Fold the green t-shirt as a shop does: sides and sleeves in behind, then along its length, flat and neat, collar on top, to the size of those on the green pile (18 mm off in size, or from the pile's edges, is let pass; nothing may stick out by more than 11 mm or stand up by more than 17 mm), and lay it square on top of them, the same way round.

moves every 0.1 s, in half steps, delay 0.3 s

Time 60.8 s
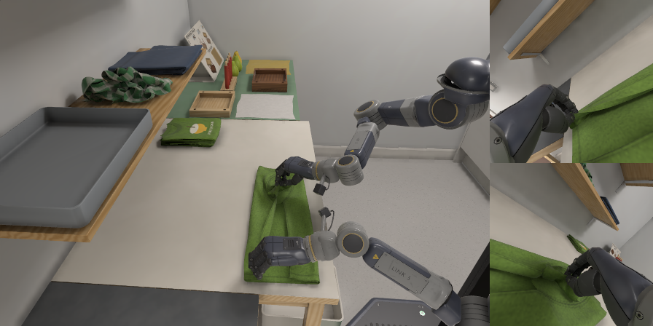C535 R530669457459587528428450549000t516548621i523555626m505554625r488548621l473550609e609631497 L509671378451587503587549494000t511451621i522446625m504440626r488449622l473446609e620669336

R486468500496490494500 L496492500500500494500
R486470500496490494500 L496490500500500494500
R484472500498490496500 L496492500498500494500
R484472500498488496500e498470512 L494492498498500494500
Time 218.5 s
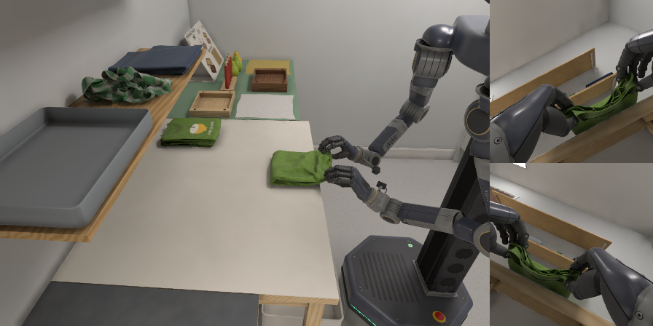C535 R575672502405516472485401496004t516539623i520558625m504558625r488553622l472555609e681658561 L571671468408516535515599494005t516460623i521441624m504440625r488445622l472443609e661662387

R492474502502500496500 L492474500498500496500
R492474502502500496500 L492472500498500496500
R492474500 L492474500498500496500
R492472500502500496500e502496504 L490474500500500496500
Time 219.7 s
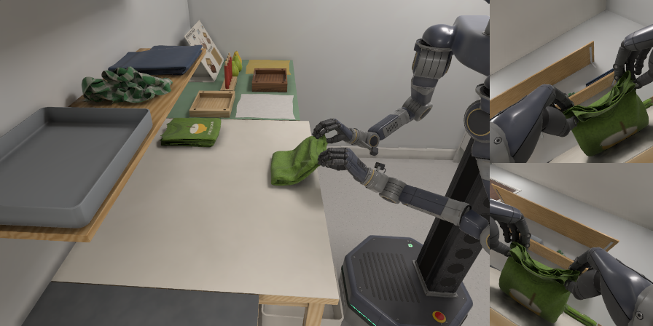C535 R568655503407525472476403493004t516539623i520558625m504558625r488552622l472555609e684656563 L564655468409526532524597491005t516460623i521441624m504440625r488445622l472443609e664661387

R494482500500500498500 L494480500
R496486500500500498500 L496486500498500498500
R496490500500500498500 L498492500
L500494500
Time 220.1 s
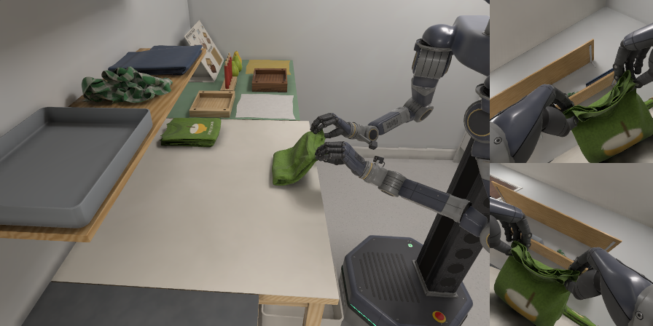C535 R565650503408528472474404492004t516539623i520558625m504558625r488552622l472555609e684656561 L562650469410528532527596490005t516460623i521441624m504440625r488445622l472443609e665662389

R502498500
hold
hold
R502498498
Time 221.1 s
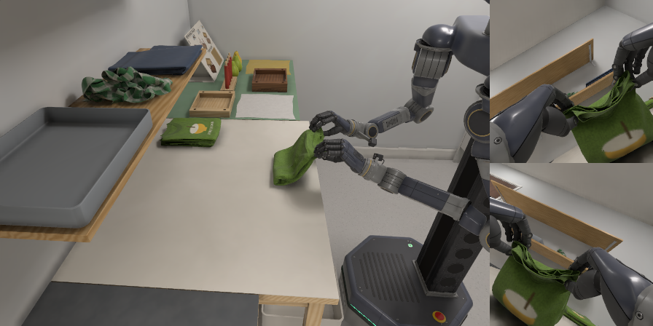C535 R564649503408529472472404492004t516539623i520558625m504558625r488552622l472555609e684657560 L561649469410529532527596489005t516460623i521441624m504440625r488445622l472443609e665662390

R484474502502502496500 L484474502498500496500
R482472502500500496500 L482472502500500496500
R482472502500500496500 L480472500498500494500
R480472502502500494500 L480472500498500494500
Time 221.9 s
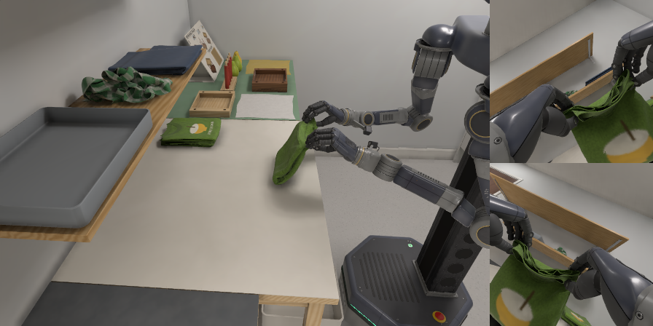C535 R557639504411536473466407490004t516539623i520558625m504558625r488552622l473554609e681662552 L553640469412536531534593488005t516460623i521441624m504440625r488445622l472443609e665666400

R478474502502502496500 L478476502498498496500
R478476502502502496500 L478476502498500496500
R478476502502500496500e467516444 L478478502498500494500
R476478502502500494500 L478478502
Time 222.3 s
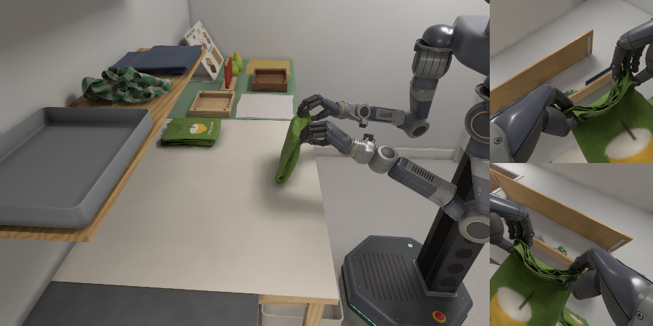C535 R551634504412539474462408489004t516539623i520558625m504558625r488552622l473554609e675666545 L548634470413539531537592487005t516460623i521441624m504441625r488445622l472443609e662668408

R476482504 L476480502498500496500
R482484502500500496500 L480482502500500496500
R486484500 L486486502500500498500
R488486502 L490488500e482500512
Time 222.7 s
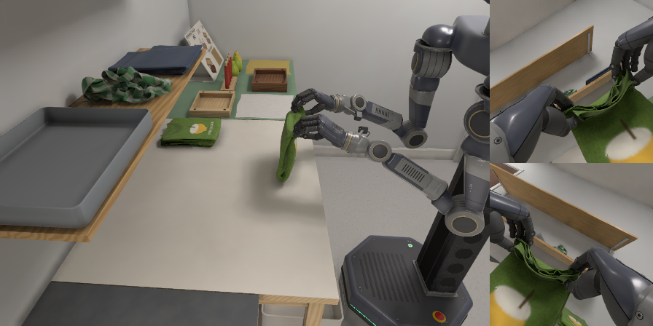C535 R546630505413543475459410488004t516539623i520558625m504558625r488552622l473554609e668669530 L543630470415543530540591486005t516460623i521441624m504441625r488445622l472443609e656670416

R490490502 L490488502e478500502
R490490502502500498500 L488490500498500498500e474500496
R486488502 L486488502e466498494
R482486502500500496500 L482486502500500496500e460498489
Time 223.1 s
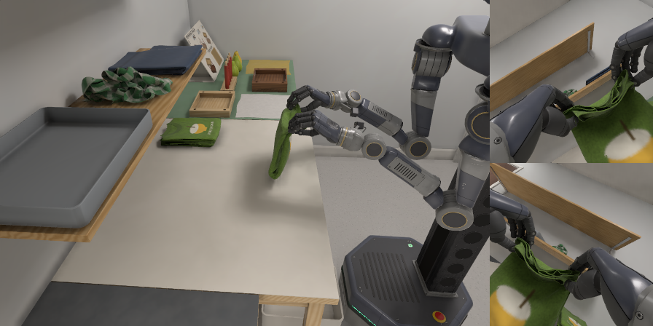C535 R542627505414544475458410488004t516539623i520558625m504558625r488552622l473554609e661668507 L539627471415544530542590486005t516460623i521441624m504441625r488445622l472443609e652670422

R478484502 L478484502e454496487
R476482504502502498500 L476482502498500498500e450494485
R474482504502502496500 L474482504498500496500e446492481
R474480504 L474482504498500496500e442488477
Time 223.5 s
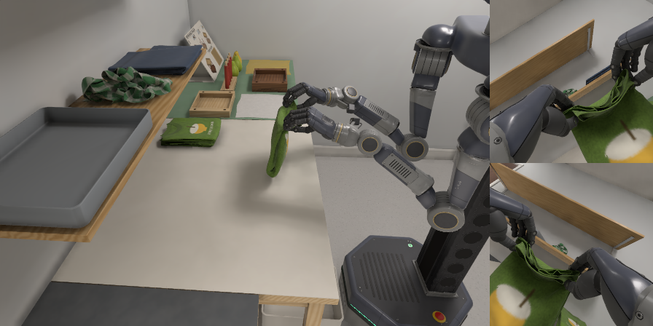C535 R539624505415546475456411487004t516539623i520558625m504558625r488552622l473554609e654665500 L535624471416546530544589485005t516460623i521441624m504441625r488445622l472443609e645670420

R476482504500500498500 L474482502e446486475
R478486504502500498500 L478486502498500498500e452486477
R482488502502500498500 L484488502e460486479
R488492502500500498500 L488492502500500498500e470488484
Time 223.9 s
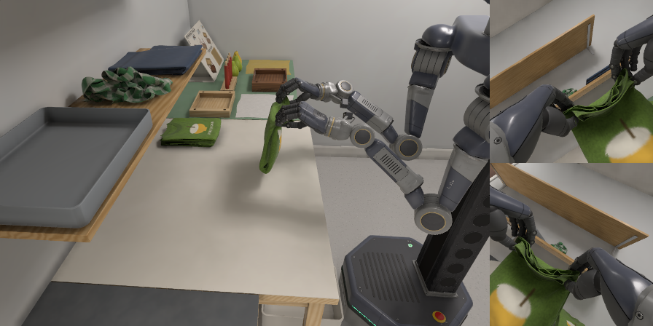C535 R532621506416548476454412486004t516539623i520558625m504558625r488552622l473554609e644660493 L529621472417548529546587484005t516460623i521441624m504441625r488445622l472443609e634668416

R494494500 L492494500500500498500
R500496502
hold
hold
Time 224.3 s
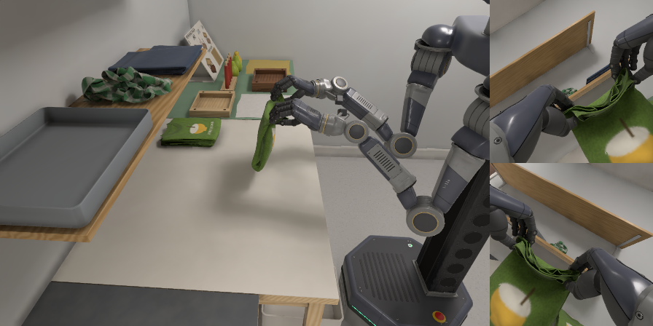C535 R528619506417550476452413486004t516539623i520558625m504558625r488552622l473554609e637657490 L525619472418550529547587484005t516460623i521441624m504441625r488445622l472443609e625665412

hold
hold
hold
L504498504
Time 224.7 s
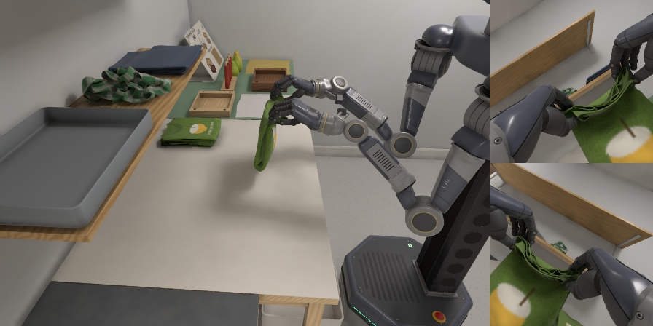C535 R528619507417550476452413486004t516539623i520558625m504558625r488552622l473554609e637657490 L525619472418550529547586484005t516460623i521441624m504441625r488445622l472443609e625665412

R504500500
hold
hold
hold
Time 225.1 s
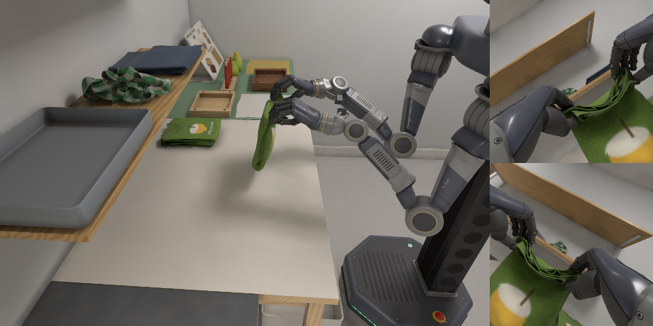C535 R528619506417550476452413486004t516539623i520558625m504558625r488552622l473554609e637657490 L525619472418550529547587484005t516460623i521441624m504441625r488445622l472443609e625665412

L502498500
hold
hold
hold
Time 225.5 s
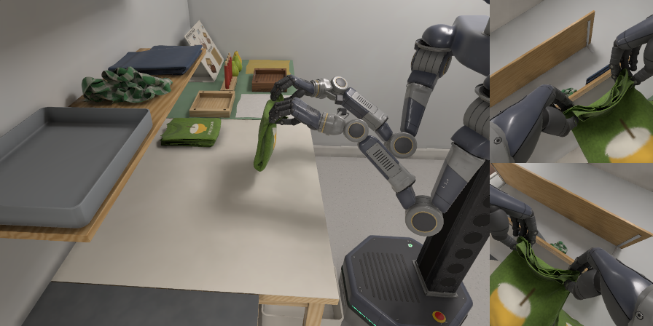C535 R528619506417550476452413486004t516539623i520558625m504558625r488552622l473554609e637657490 L525619472418550529547587484005t516460623i521441624m504441625r488445622l472443609e625665412

hold
hold
hold
hold
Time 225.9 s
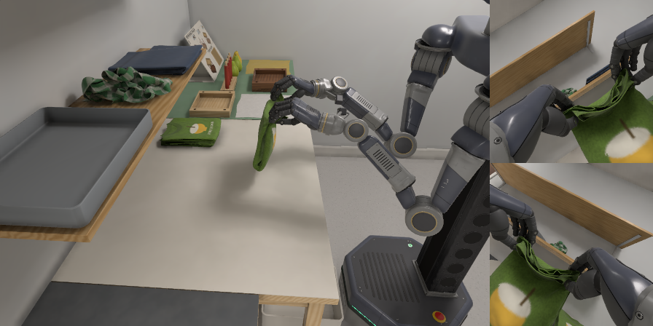C535 R528619506417550476452413486004t516539623i520558625m504558625r488552622l473554609e637657490 L525619472418550529547587484005t516460623i521441624m504441625r488445622l472443609e625665412

hold
hold
hold
hold
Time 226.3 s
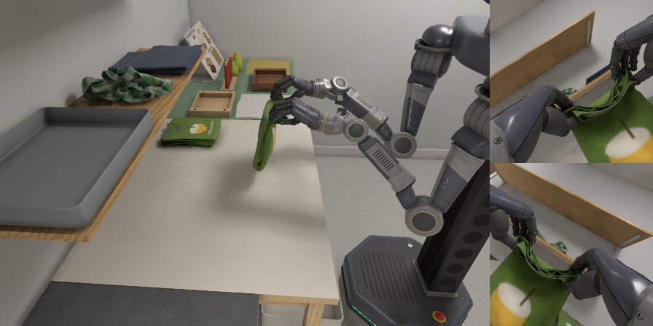C535 R528619506417550476452413486004t516539623i520558625m504558625r488552622l473554609e637657490 L525619472418550529547587484005t516460623i521441624m504441625r488445622l472443609e625665412

R502498498 L502498496 B500498500
R500498494 L502498492e494496484 B500496500
R500500490 L502498490e490492470 B500494500
R500500486 L500498486e489488462 B500492500
R500498480 L500498482e489486456 B500490500
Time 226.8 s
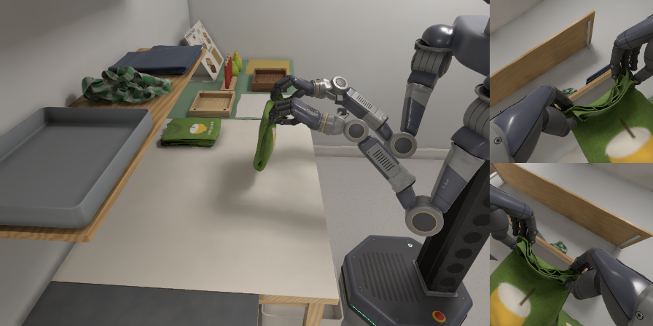C535 R528619506417550476452413486004t516539623i520558625m504558625r488552622l473554609e637657490 L525619472418550529547587484005t516460623i521441624m504441625r488445622l472443609e625665412

R500498478 L500498478e487482450 B500489500
R500498476 L500498476e489480446 B500488500
R500498472 L498498472e489476444 B500486500
R500498470 L498500472e491472442 B500485500
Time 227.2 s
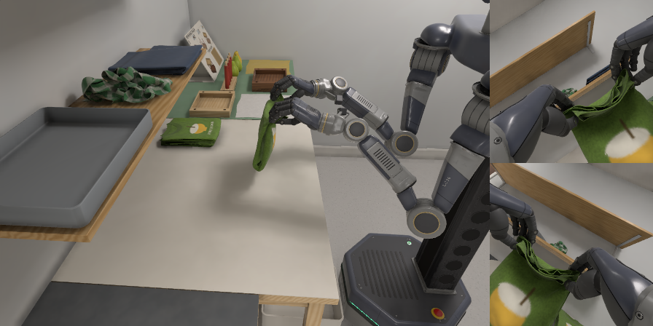C535 R528619506417550476452413486004t516539623i520558625m504558625r488552622l473554609e639656492 L525619472418550529547587484005t516460623i521441624m504441625r488445622l472443609e623663408

R500498472 L498500472e493472444 B500484500
R498498472 L500498470e497470446 B500484500
R498498470 L500498470e499470450 B500485500
R500498470 L498498472e501472456 B500485500
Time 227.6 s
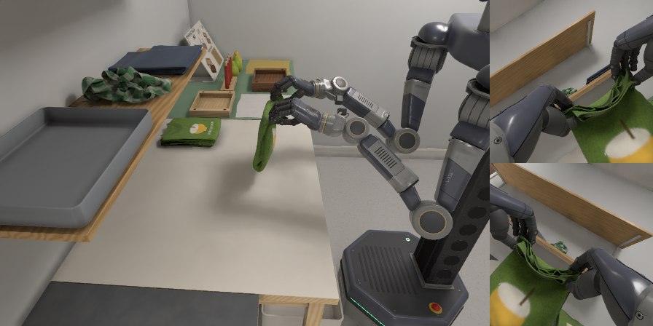C535 R528619506417550476452413486004t516539623i520558625m504558625r488552622l473554609e642656496 L525619472418550529547587484005t516460623i521441624m504441625r488445622l472443609e622658401

R500500472 L498498472e501474460 B500486500
R500500476 L500498474e503476464 B500487500
R498498480 L500498478e504478470 B500488500
R500498480 L500498480e504482476 B500489500
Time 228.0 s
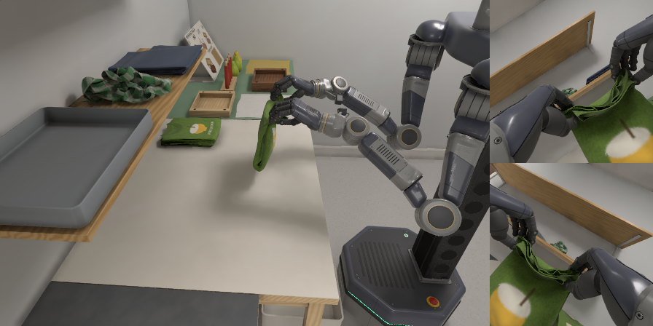C535 R528619506417550476452413486004t516539623i520558625m504558625r488552622l473554609e644655500 L525619472418550529547587484005t516460623i521441624m504441625r488445622l472443609e623652398

R500498484 L500498484e502486480 B500491500
R500498488 L500498488e502488486 B500493500
R502498490 L500498492 B500495500
L502498496
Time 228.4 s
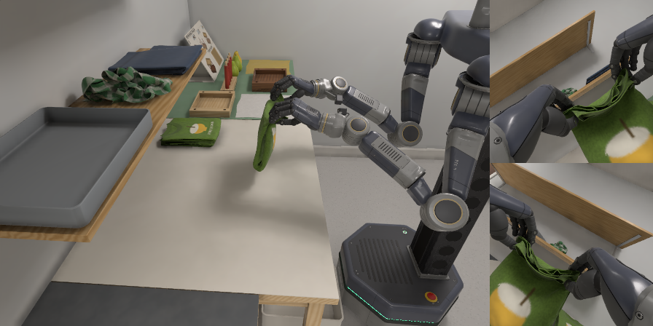C535 R528619507417550476452413486004t516539623i520558625m504558625r488552622l473554609e646654504 L525619472418550529547587484005t516460623i521441624m504441625r488445622l472443609e625647396

hold
hold
hold
R502498502
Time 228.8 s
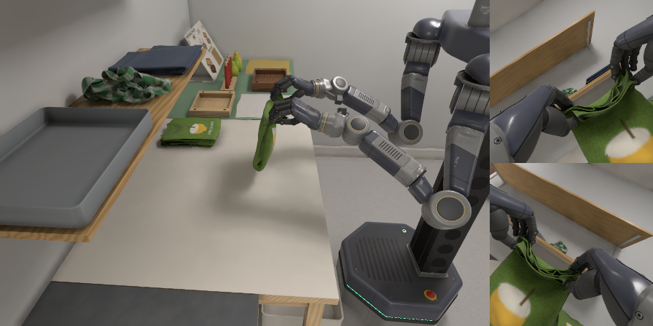C535 R528619506417550476452413486004t516539623i520558625m504558625r488552622l473554609e647653505 L525619472418550529547587484005t516460623i521441624m504441625r488445622l472443609e625646396

hold
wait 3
B500497500
B500488500
B500475500
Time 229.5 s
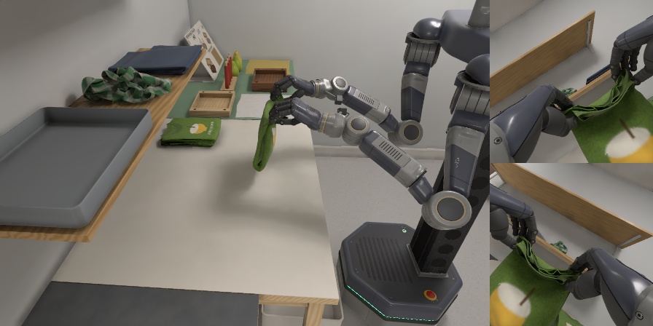C535 R528619506417550476452413486004t516539623i520558625m504558625r488552622l473554609e647653505 L525619472418550529547587484005t516460623i521441624m504441625r488445622l472443609e625646396

B500463500
B500453500
B500445500
B500439500
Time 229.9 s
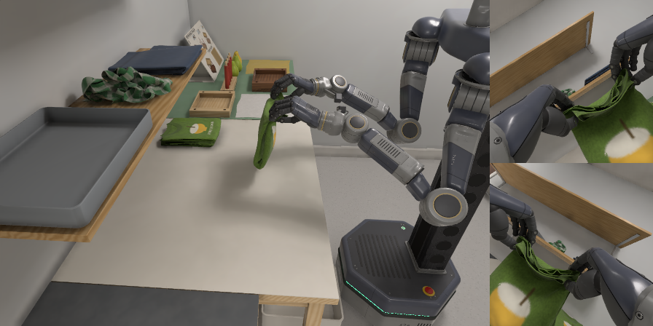C535 R529619512417550476452413485004t516539623i520558625m504558625r488552622l473554609e647653510 L525619478418550529547587484005t516460623i521441624m504441625r488445622l472443609e626646401

B500436500
B500436500
B500439499
B500443499
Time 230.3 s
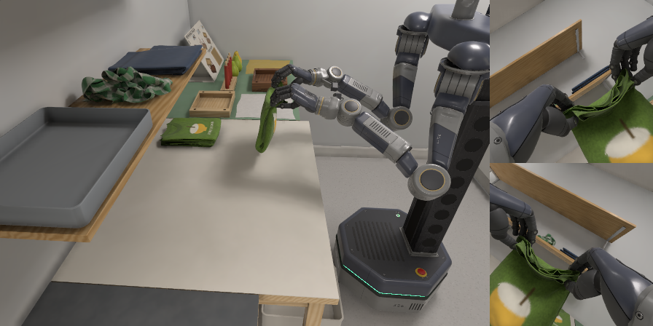C535 R532619538417550476452413486004t516539623i520558625m504558625r488552622l473554609e650653533 L528619504418550529547587484005t516460623i521441624m504441625r488445622l472443609e628646425

B500449500
B500458500
B500468500
B500480500
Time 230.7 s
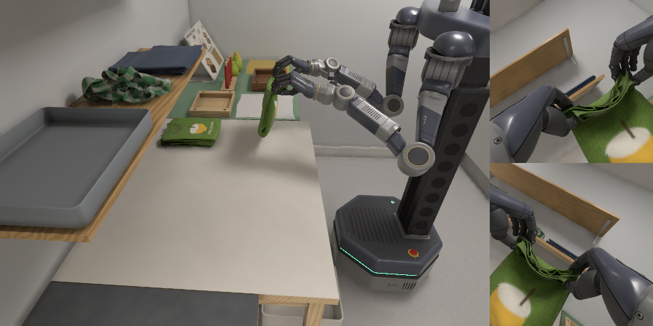C535 R535619565417550476452413486004t516539623i520558625m504558625r488552622l473554609e653653560 L531619531418550529547587483005t516460623i521441624m504441625r488445622l472443609e631646451

B500492500
hold
hold
B500499500
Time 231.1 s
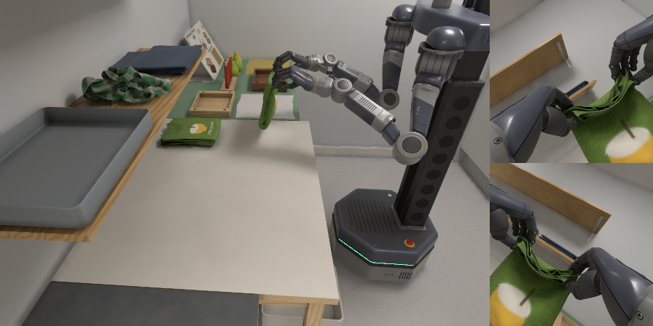C535 R536619577417550476452413486004t516539623i520558625m504558625r488552622l473554609e654653575 L532619543418550529547586483005t516460623i521441624m504441625r488445622l472443609e633646466

hold
hold
hold
hold
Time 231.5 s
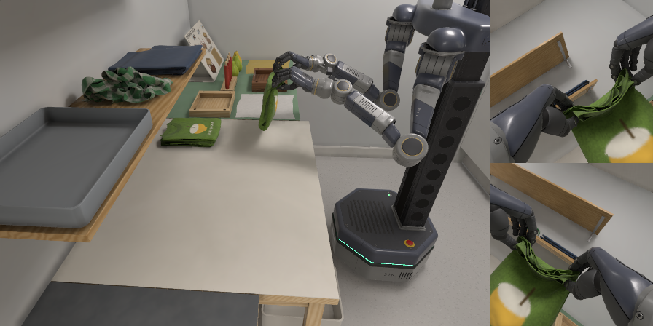C535 R536619576417550476452413486004t516539623i520558625m504558625r488552622l473554609e654653575 L532619541418550529547587484005t516460623i521441624m504441625r488445622l472443609e633646466

hold
hold
hold
hold
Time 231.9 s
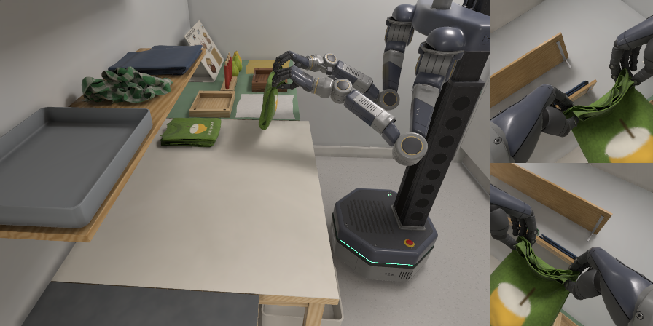C535 R536619577417550476452413486004t516539623i520558625m504558625r488552622l473554609e654653575 L532619542418550529547587484005t516460623i521441624m504441625r488445622l472443609e633646467

B504500501
B514500505
B527501509
B538501512
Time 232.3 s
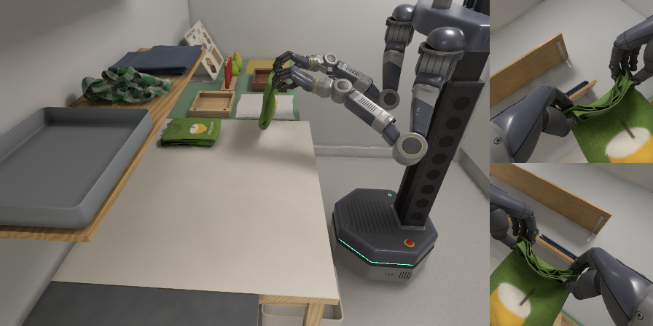C535 R536619577417550476452413486004t516539623i520558625m504558625r488552622l473554609e654653575 L532619542418550529547587484005t516460623i521441624m504441625r488445622l472443609e632646467

B546501514
B550500516
B549500516
B544501514
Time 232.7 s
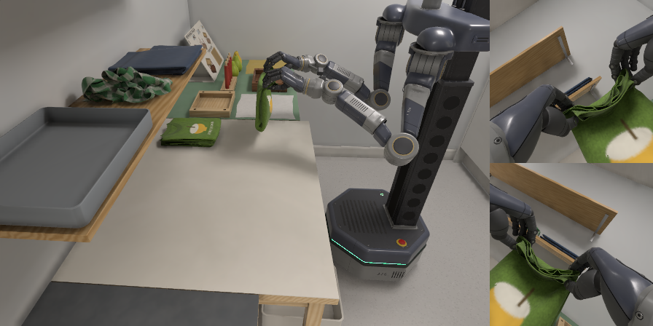C535 R523619573417550474453413484004t516539623i520558625m504558625r488552622l473554609e644653575 L521619539418550527548587485005t516460623i521441624m504441625r488445622l472443609e625646466

B535501511
B524500508
B511500504
hold
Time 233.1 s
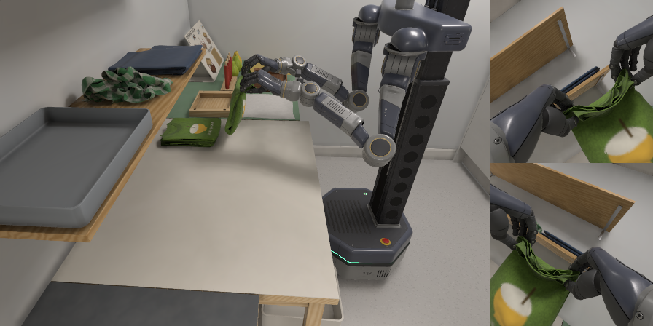C535 R501619568419550470453414482004t516539623i520558625m504558625r488552622l473554609e622653575 L500619533417550523549586487005t516460623i521441624m504441625r488445622l472443609e608646465

hold
hold
hold
hold
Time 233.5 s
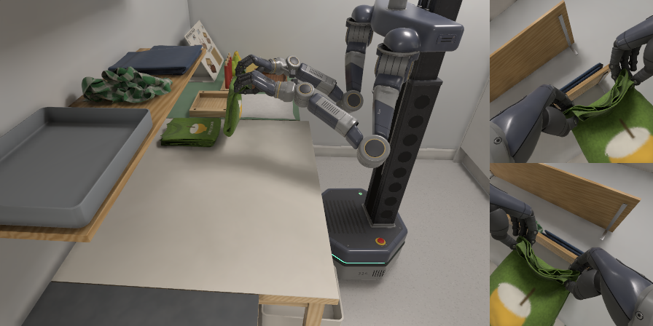C535 R498619566419550469454413482004t516539623i520558625m504558625r488552622l473554609e616653575 L497619532416550522548587488005t516460623i521441624m504441625r488445622l472443609e604646465

hold
hold
hold
hold
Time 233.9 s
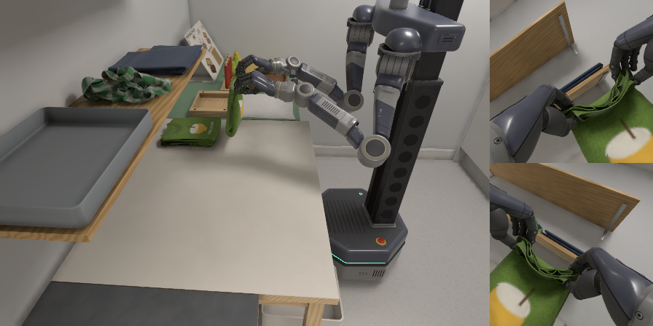C535 R497619566419550469453413482004t516539623i520558625m504558625r488552622l473554609e616653575 L497619532416550522549586488005t516460623i521441624m504441625r488445622l472443609e603646465

hold
hold
hold
hold
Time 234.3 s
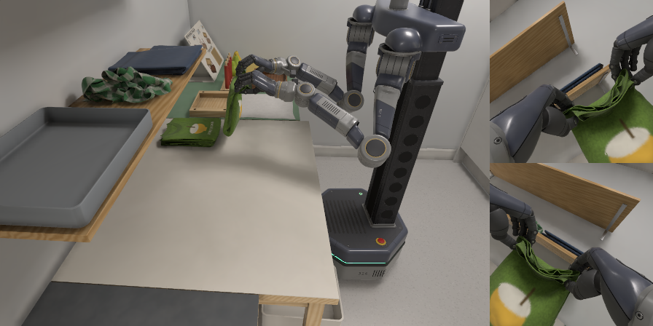C535 R498619566419550469453413482004t516539623i520558625m504558625r488552622l473554609e616653575 L497619532416550522549587488005t516460623i521441624m504441625r488445622l472443609e603646465

hold
hold
hold
hold
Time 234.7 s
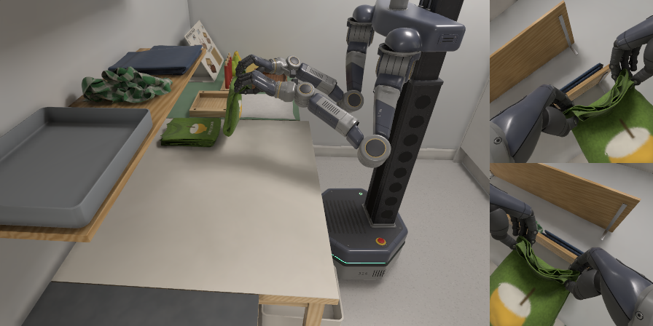C535 R498619566419550469453413482004t516539623i520558625m504558625r488552622l473554609e616653575 L497619532416550522549587488005t516460623i521441624m504441625r488445622l472443609e603646465

hold
hold
hold
hold
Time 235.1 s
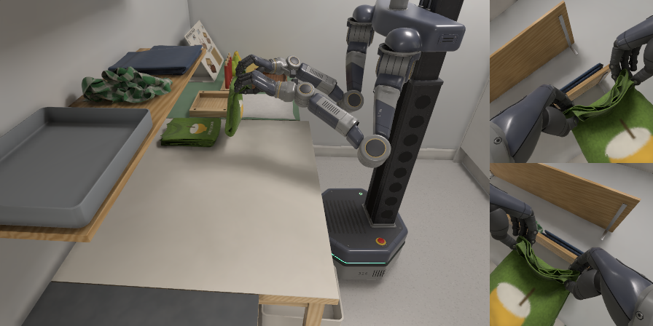C535 R498619566419550469453413482004t516539623i520558625m504558625r488552622l473554609e616653575 L497619532416550522549587488005t516460623i521441624m504441625r488445622l472443609e603646465

hold
hold
hold
hold
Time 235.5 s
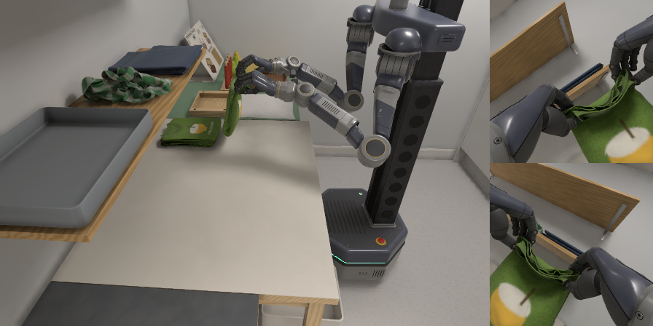C535 R498619566419550469453413482004t516539623i520558625m504558625r488552622l473554609e616653575 L497619532416550522549587488005t516460623i521441624m504441625r488445622l472443609e603646465

R502502502 L502502502
R502506504 L502506504e498496496
R502510506 L502510506e498494494
R500512506 L500512506
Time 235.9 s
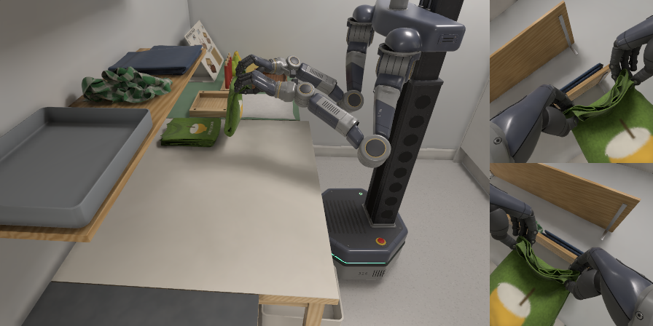C535 R498619566419550469453413482004t516539623i520558625m504558625r488552622l473554609e616653575 L497619532416550522549587488005t516460623i521441624m504441625r488445622l472443609e603646465

R498514506500500498500 L498514506500500498500
R498516506 L498516506e496496498
R496516508500500498500 L496516506e494492496
R494514508 L494514506498500498500
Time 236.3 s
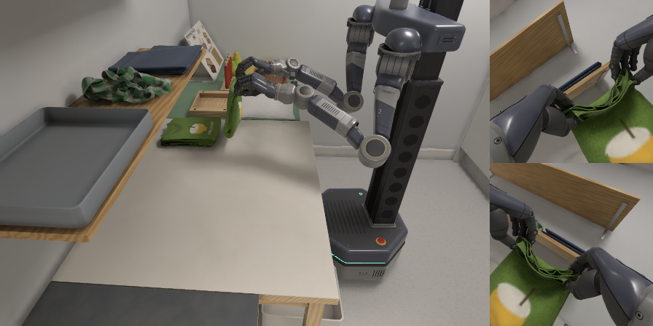C535 R497622567419550469453414482004t516539623i520558625m504558625r488552622l473554609e616655576 L497622532416550522549586488005t516460623i521441624m504441625r488445622l472443609e604645464

R494512508500500498500 L494512508498502498500
R494510506 L492510508498502498500e488492498
R492510506502500498500 L490508508498500498500e482484494
R488508506502502496500 L490508508500500496500e480482494
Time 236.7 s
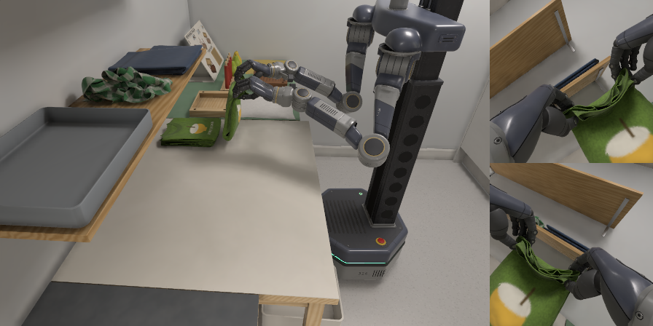C535 R496626568420552469452414482004t516539623i520558625m504558625r488552622l473554609e616656578 L495626534417552522550586487005t516460623i521441624m504441625r488445622l472443609e602644464

R486506508 L488508506500500496500e482486498
R486506506502500496500 L484506506498500496500
R486506506 L484504506
R486504506500500498500 L486504506
